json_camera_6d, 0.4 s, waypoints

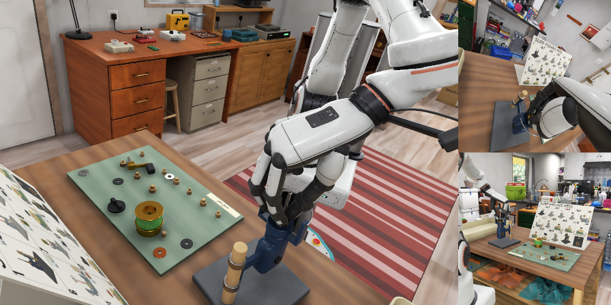R 93 96 511, -15 83 53, -98 -7 -17, 0, tips 19 57 175, 33 77 176, 9 79 174, -14 61 80, -31 59 73. Base. Camera 520, 15 -83 -53
{"arm": {"position": [0.093, 0.096, 0.511], "rotation": [0.109, 0.550, -0.828, -0.983, -0.066, -0.173], "gripper": 0.000, "thumb": [0.019, 0.057, 0.175], "index": [0.033, 0.077, 0.176], "middle": [0.009, 0.079, 0.174], "ring": [-0.014, 0.061, 0.080], "little": [-0.031, 0.059, 0.073]}, "base": [0.000, 0.000, 0.000]}

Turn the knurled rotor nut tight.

{"arm": {"position": [0.093, 0.096, 0.511], "rotation": [0.107, 0.548, -0.829, -0.983, -0.066, -0.171], "gripper": 0.000, "thumb": [0.022, 0.059, 0.174], "index": [0.033, 0.076, 0.176], "middle": [0.008, 0.077, 0.176], "ring": [-0.015, 0.061, 0.079], "little": [-0.030, 0.058, 0.073]}, "base": [0.000, 0.000, 0.000]}
